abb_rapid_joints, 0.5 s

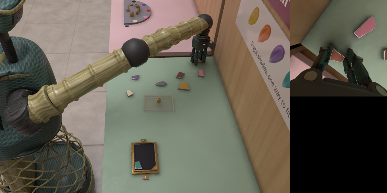R joints 116 -3 44 47 -40 -79 108, 959 70 25, 1 -1 -100, -96 -27 0, 41. Torso joints 448. Base. Camera 332 -1133 1052, 19 68 -71, 97 -25 1
MoveAbsJ [115.9,-2.5,44.4,47.4,-39.6,-79.1,108.3], vmax, fine, tool0;
g_MoveTo 40.9;
Set_torso [448.3];
Set_base [0.0,0.0,0.0];

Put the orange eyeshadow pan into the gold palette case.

MoveAbsJ [116.4,-2.4,44.5,47.5,-39.2,-79.4,108.2], vmax, fine, tool0;
g_MoveTo 35.1;
